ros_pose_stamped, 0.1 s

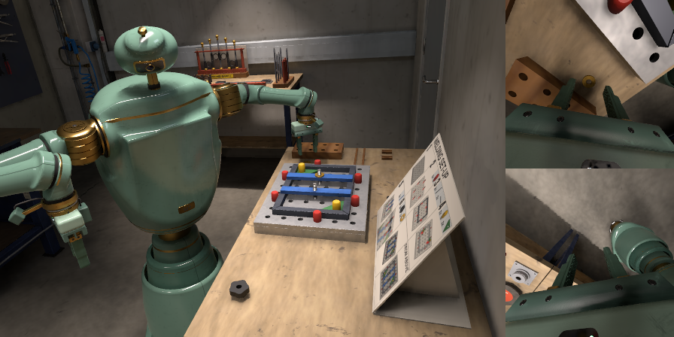R 365 -359 172, 1 0 -100, -100 1 -1, 50. L 144 555 63, 0 0 -100, -40 -92 0, 52. Base. Camera 1194 -438 674, -75 51 -42, 60 79 -10
right_pose: {position: {x: 0.3652, y: -0.3590, z: 0.1721}, orientation: {x: -0.703, y: 0.711, z: -0.003, w: 0.004}}
right_gripper: {position: 0.0498}
left_pose: {position: {x: 0.1439, y: 0.5550, z: 0.0627}, orientation: {x: 0.979, y: -0.205, z: 0.000, w: 0.001}}
left_gripper: {position: 0.0525}
base: {forward: 0.0000, left: 0.0000, turn_left: 0.000}

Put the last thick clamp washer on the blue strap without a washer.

right_pose: {position: {x: 0.3654, y: -0.3590, z: 0.1720}, orientation: {x: -0.703, y: 0.711, z: -0.003, w: 0.004}}
left_pose: {position: {x: 0.1417, y: 0.5561, z: 0.0611}, orientation: {x: 0.979, y: -0.204, z: -0.001, w: 0.001}}
